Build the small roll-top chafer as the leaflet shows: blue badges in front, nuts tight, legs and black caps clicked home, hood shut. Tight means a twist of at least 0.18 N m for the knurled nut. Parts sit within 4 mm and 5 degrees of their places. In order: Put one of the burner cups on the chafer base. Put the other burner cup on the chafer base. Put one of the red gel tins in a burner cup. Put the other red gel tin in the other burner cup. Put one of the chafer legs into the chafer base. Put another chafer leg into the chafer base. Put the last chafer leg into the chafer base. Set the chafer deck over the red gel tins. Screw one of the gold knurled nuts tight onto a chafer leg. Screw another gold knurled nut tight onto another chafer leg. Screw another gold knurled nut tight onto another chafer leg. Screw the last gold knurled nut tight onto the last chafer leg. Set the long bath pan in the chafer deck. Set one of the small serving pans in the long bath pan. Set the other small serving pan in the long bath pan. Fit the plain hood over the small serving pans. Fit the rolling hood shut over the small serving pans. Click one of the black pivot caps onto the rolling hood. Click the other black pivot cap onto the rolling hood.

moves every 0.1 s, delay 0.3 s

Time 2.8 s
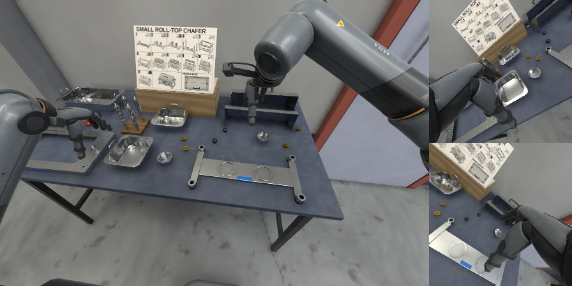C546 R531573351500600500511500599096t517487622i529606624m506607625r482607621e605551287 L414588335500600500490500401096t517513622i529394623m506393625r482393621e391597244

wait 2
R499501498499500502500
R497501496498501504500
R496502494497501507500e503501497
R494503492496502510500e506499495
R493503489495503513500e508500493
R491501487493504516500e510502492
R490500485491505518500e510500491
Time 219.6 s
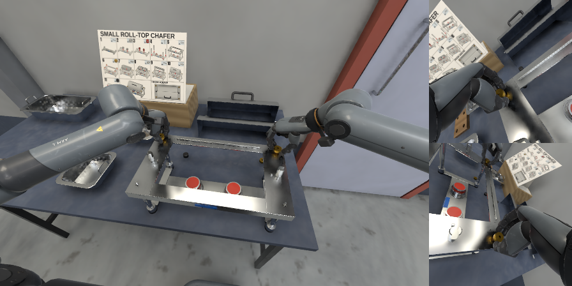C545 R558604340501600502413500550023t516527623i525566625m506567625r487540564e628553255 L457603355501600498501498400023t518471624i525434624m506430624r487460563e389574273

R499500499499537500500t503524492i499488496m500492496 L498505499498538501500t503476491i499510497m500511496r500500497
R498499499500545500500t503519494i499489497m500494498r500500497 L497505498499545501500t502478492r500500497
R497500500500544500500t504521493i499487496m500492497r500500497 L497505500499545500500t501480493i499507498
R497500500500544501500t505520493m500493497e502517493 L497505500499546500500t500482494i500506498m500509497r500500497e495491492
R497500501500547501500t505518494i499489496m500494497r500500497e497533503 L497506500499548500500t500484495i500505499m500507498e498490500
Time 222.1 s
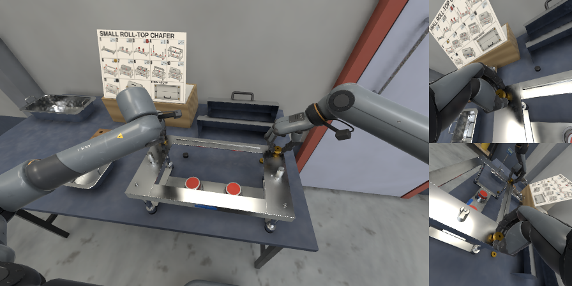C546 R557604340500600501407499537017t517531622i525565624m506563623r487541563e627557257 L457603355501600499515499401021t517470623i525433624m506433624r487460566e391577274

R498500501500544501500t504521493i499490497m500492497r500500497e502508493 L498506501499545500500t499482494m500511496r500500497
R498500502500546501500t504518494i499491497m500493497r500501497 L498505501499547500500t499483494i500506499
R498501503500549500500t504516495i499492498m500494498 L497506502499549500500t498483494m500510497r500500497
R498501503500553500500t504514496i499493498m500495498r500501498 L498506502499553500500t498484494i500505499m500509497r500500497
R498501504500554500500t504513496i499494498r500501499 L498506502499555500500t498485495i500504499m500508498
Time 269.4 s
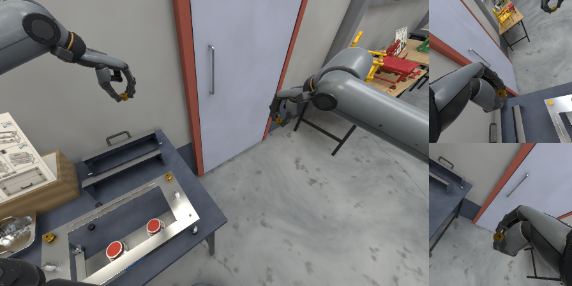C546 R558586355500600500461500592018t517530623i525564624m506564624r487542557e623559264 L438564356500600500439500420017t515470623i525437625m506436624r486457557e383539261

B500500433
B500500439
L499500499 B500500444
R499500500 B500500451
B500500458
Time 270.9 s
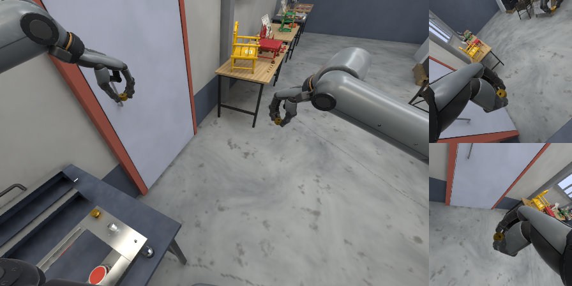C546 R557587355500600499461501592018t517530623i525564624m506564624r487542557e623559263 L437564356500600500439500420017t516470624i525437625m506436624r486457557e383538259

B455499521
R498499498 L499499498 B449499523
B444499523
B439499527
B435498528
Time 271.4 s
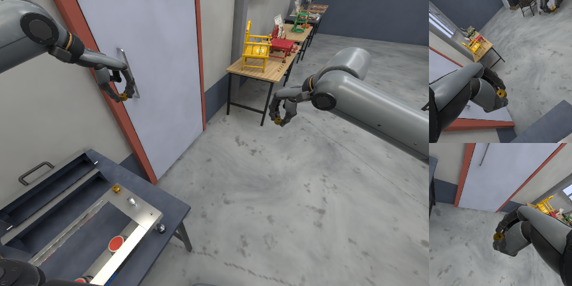C546 R557586355500600500460500592018t517530623i525564624m506564624r487542557e623559265 L437564356500600500439500420017t516470624i525437625m506436624r486457557e383538260

L500498497500499500500 B433498529
R500498497 B432498529
B431498528
B432498529
B433498528
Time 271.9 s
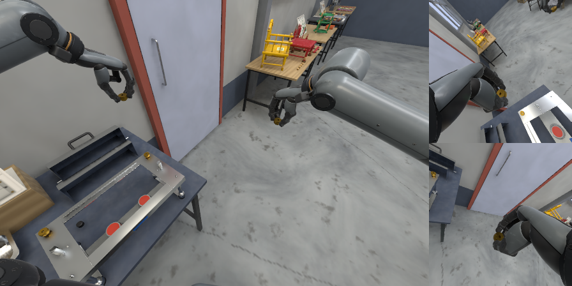C546 R557586355500600500460500592018t517530623i525564624m506564624r487542557e624559268 L437564356500600500440500420017t516470624i525437625m506436624r486457557e384538266

B436498527
B440499525
B445499522
B450499521
B457499519
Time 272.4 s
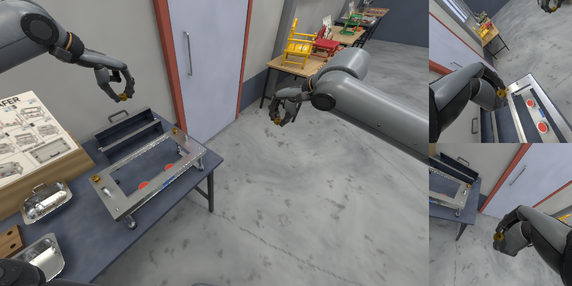C546 R557586355500600500460500592018t517530623i525564624m506564624r487542557e624559267 L437563356500600500440500420017t516470624i525437625m506436624r486457557e384538265

R502501502 L502501502 B465499515
B472500511
L501501503 B479500508
B488500505
B497500504
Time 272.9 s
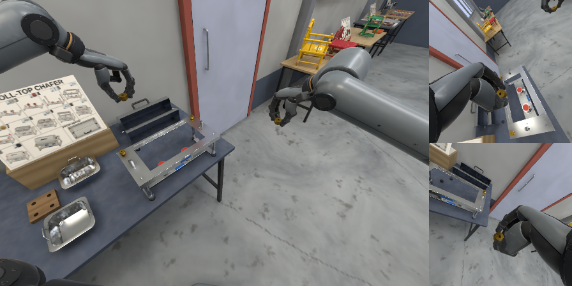C545 R557586356500600501460500592018t517530623i525564624m506564624r487542557e623559266 L438563356500600500440500420017t516470624i525437625m506436624r486457557e383539261

B505500510
B513500523
R498501503 L499501503 B520500539
L497501502 B527501552
R496500502 B532502562
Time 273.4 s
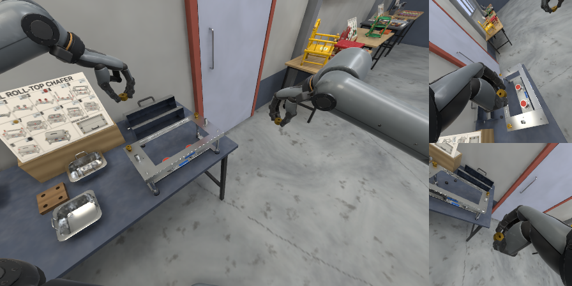C545 R557586356500600501460499592018t517530623i525564624m506564624r487542557e623559266 L437563356500600500440500420017t516470624i525437625m506436624r486457557e382539261

L497501501 B535502568
Rt500513496r500501500 B537502569
L499500499 B538502571
B537502571
B533502565
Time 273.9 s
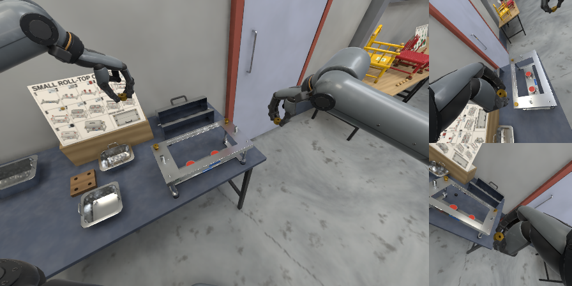C546 R557586355500600500460500592018t516530623i525564624m506564624r486542557e623559265 L437564356500600500440500420017t516470624i525437625m506436624r486457557e383538260

B529502556
B524501544
L501498497 B517501530
R503499497t503513497 B509501516
R504499496 L504497497
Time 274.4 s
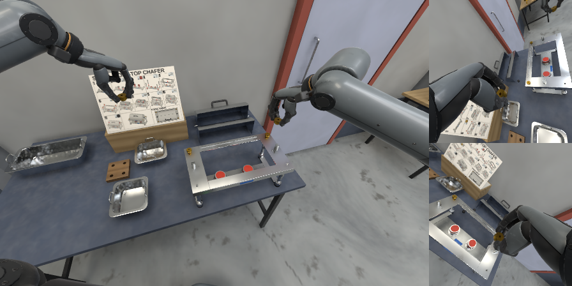C546 R557586355500600500460500592018t515530623i525564624m506564625r486543557e623559264 L437564356500600500440500420017t516470624i525437625m506436624r486457557e383538259

hold
Lt501485496
L500500500
hold
hold
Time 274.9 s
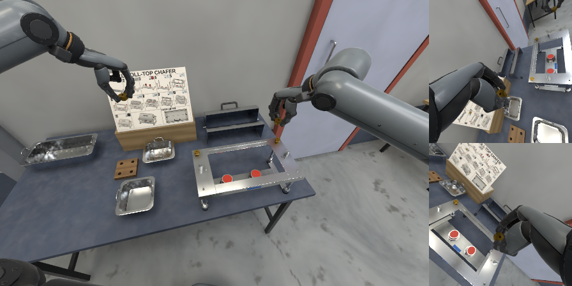C545 R557586355500600500460500592018t516530623i525564624m506564625r486543557e623559265 L437563356500600500440500420017t516470624i525437625m506436624r486457557e382539261

hold
hold
R511511497500494500500 L511509502500496500500 B500500500
R520524497500487500500 L521521507500492500500
R527532498500484500500 L530530511500490500500
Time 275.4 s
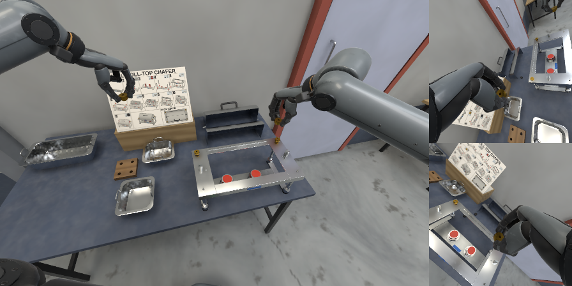C546 R557586355500600500460500592018t516530623i525564624m506564625r486543557e623559265 L437564356500600500440500420017t516470624i525437625m506436624r486457557e383539261

R530533498500482500500 L535534512500488500500
R531534498500482500500 L537536510501487500500
R529534497500482500500 L536537507501487500500
R528533496500482500500 L535537501501487500500
R528533496500482500500 L535537496501486500500
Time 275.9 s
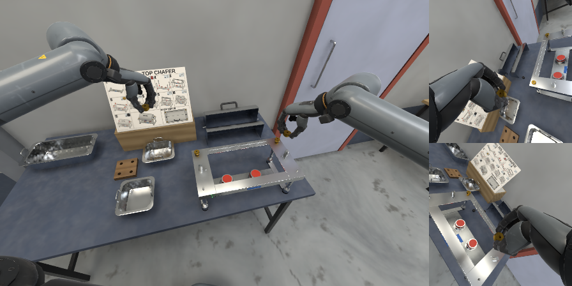C546 R571603354500600500434500575018t516530623i525564624m506564625r486543557e627563256 L453580361500600500458500409017t516470624i525437625m506436624r486457557e385550271

R529534496500481500500 L534537491501486500500
R529534497500482500500 L533537486500487500500
R529534497500482499500 L531536479500487500500
R527535497500483499500 L529534474501488500500e515523510
R518533498501488500500 L526532470501488500500
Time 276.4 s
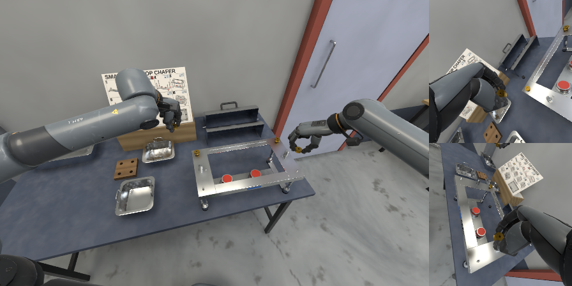C546 R587622352499600500412499548018t516530623i525564624m506564625r486543557e626570256 L472600359500600500483500401017t516470624i525437625m506436624r486457557e393566282

R508530498500494499500 L524530467500489500500
R503519499500498499500 L523530465500489500500
R501507500 L522530465500489500500
L523530465500490500500
L521530468499491500500e522524503
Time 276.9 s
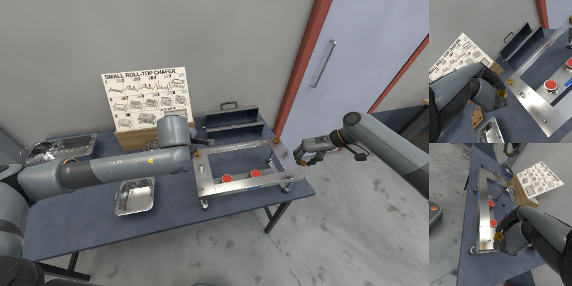C546 R595638351500600500405500531018t516530623i525564624m506564625r486543557e622576260 L486618343500600501507501400017t516470624i525437625m506436624r486457557e402580286

L514530479499494500500e515517500
Rt503513497m500493497 L506528491500497501500e507512497
L501518496
L500508498
hold
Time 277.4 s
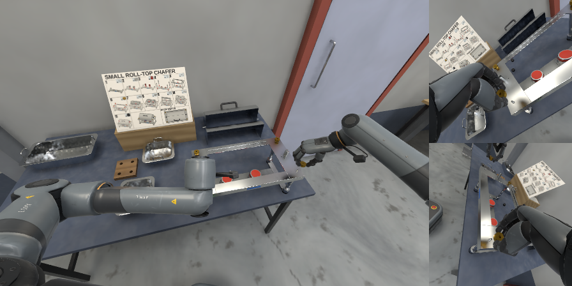C546 R595639351500600500405500531018t516530623i525564624m506564624r486543557e621577260 L495635330500600500521501402017t516470624i525437625m506436624r486457557e411592287

L500500500
hold
hold
L498507501
L496515501
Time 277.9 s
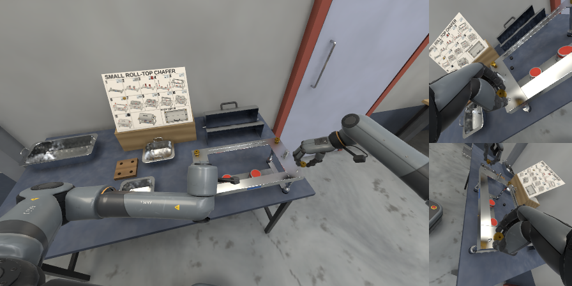C546 R595639351500600500405500531018t517529624i525564624m506564624r486543557e622577260 L495637329499600500521500402017t516470624i525437625m506436624r486457557e411593286

L496516500
L497514499
L499511500
L500508500500500499500
hold
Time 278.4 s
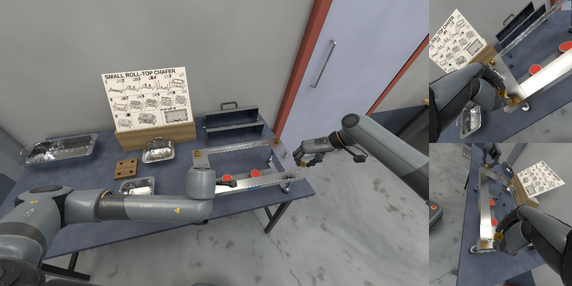C546 R595639351500600500405500531018t517529624i525564624m506564624r486543557e622577260 L494643330499600500521500402017t516470624i525437625m506436624r486457557e411594284

hold
L500500499t503485496m500506498
hold
hold
hold
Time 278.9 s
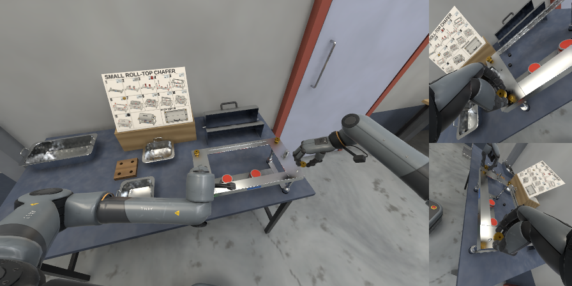C546 R595639351500600500405500531018t517529624i525564624m506564624r486543557e622577260 L494646330500600500521500402017t516470624i525437625m506436624r486457557e410595283

R498507499
R497514499t501514496e498503502
R497515499
R498512500
R499510499
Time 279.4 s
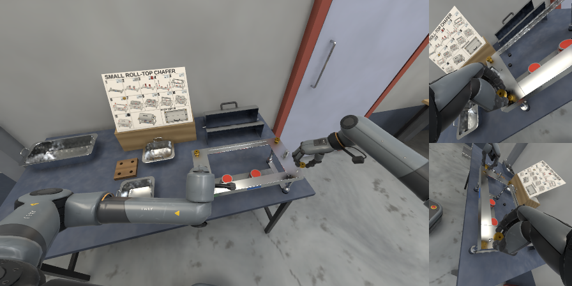C546 R595642351500600500405500531018t517529624i525564624m506564624r486543557e621577260 L494646330500600500521500402017t517470624i525436625m506436624r486457557e411595283

R500507499
R500504499
hold
hold
hold
